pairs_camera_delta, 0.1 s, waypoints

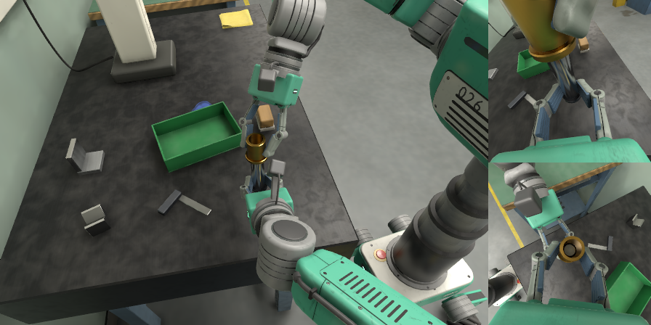R 25 -30 552, -26 91 31, -85 -37 38, 34. L 30 38 616, -12 -39 91, 98 -17 5, 25. Camera 637, -7 -63 -77

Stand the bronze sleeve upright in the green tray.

R: position x=+0 y=-9 z=-11 rotation rx=-0.2 ry=-0.1 rz=+0.1 grip=-34 | L: position x=+0 y=+1 z=+0 rotation rx=+0.3 ry=+0.1 rz=-0.2 grip=-25
